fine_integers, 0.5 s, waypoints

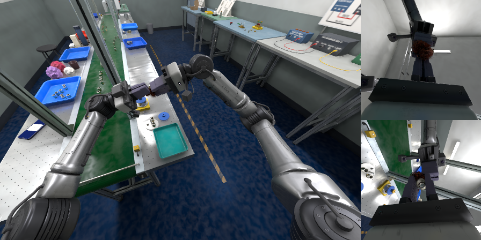R 565 -205 330, 40 84 -37, -8 44 89, 21. L 578 -167 338, -39 -87 30, 91 -32 25, 2. Base. Head -38 50. Camera 221 -47 592, 51 -40 -77, -62 -79 0
56507,-20467,33026,2136,23143,14687,2059,57828,-16730,33776,12849,6070,-14654,244,0,0,0,-6649,8742

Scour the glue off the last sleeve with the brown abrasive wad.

56700,-20319,32359,18387,22016,18383,0,55940,-16590,33369,12695,2493,-10073,49,5,6,-3,-6638,8740
